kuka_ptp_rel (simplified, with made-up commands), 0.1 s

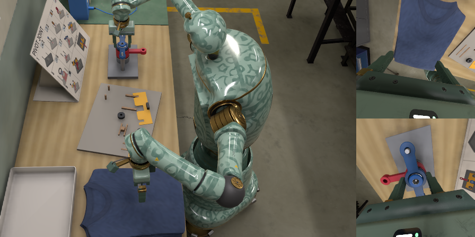R joints 132 77 -109 118 -120 114 -84, 445 -379 916, 1 -1 -100, 100 -7 1, 53. L joints 151 76 -112 108 160 -139 86, 438 415 1025, 0 0 -100, 0 -100 0, 110. Torso joints 193. Base. Camera 500 1082 2164, -15 -62 -77, -99 15 7

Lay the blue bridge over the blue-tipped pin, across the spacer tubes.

R: PTP_REL {A1 -0.24, A2 -0.10, A3 -0.10, A4 -0.10, A5 -0.04, A6 -0.22, A7 0.12}
R: GRIP(66.4)
